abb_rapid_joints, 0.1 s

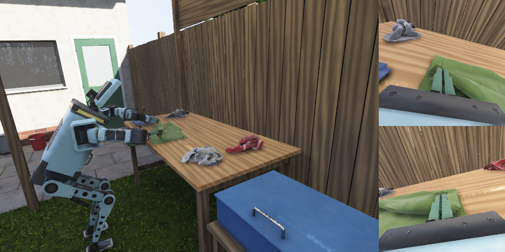R joints 125 44 -113 136 -17 -95 105, 564 -174 280, 100 -2 1, -2 -100 0, 4. L joints 127 44 -97 110 17 -66 88, 697 191 281, 94 0 -34, 0 -100 0, 3. Torso joints 248. Base. Camera 42 -1702 776, 45 85 -28, 87 -48 -6
T_ROB_R: MoveAbsJ [125.4,44.4,-112.5,135.8,-16.9,-94.7,105.5], vmax, fine, tool0;
T_ROB_R: g_MoveTo 3.5;
T_ROB_L: MoveAbsJ [127.1,43.5,-96.8,110.2,16.8,-66.0,88.2], vmax, fine, tool0;
T_ROB_L: g_MoveTo 2.7;
Set_torso [247.9];
Set_base [0.0,0.0,0.0];

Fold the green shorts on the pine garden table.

T_ROB_R: MoveAbsJ [123.5,44.2,-113.9,135.8,-20.9,-96.2,106.1], vmax, fine, tool0;
T_ROB_R: g_MoveTo 0.0;
T_ROB_L: MoveAbsJ [127.3,43.8,-96.6,111.0,19.4,-66.8,87.2], vmax, fine, tool0;
T_ROB_L: g_MoveTo 0.6;
Set_base [0.1,0.0,0.0];
